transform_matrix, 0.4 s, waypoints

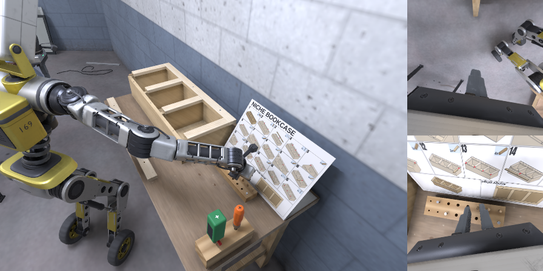R 191 -800 84, 48 -15 -87, -31 -95 0, 20. L 330 298 252, -1 0 -100, -82 -57 1, 0. Base. Camera -416 -848 810, 70 25 -66, 35 -94 1
right matrix: 0.824 -0.308 0.476 0.191 -0.268 -0.951 -0.153 -0.800 0.500 -0.001 -0.866 0.084; gripper: 0.020
left matrix: 0.574 -0.819 -0.006 0.330 -0.819 -0.574 -0.001 0.298 -0.002 0.006 -1.000 0.252; gripper: 0.000
base: 0.000 0.000 0.000

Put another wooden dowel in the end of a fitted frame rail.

right matrix: 0.825 -0.310 0.472 0.191 -0.268 -0.951 -0.156 -0.803 0.497 0.002 -0.868 0.048
left matrix: 0.574 -0.819 -0.007 0.330 -0.819 -0.574 -0.001 0.298 -0.003 0.006 -1.000 0.252
